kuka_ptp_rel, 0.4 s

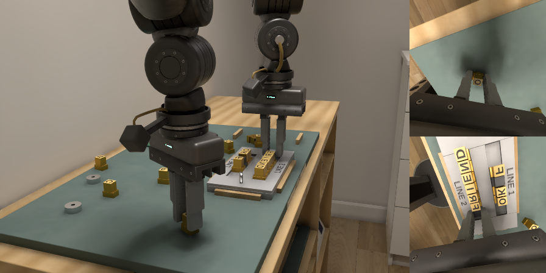R joints 102 -3 -116 115 -61 0 -69, 384 -15 54, 0 0 -100, 100 7 0, 15. L joints 102 39 -123 125 -63 -7 -125, 418 273 41, 0 0 -100, 89 -46 0, 23. Torso joints 740. Base. Camera 165 732 307, 42 -86 -28, -90 -43 -3

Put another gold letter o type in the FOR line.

R: PTP_REL {A1 0.96, A2 0.22, A3 0.75, A4 0.79, A5 -0.28, A6 0.68, A7 0.59}
R: GRIP(29.9)
L: PTP_REL {A1 1.25, A2 0.24, A3 0.41, A4 0.93, A5 -0.65, A6 0.98, A7 0.73}
L: GRIP(0.0)
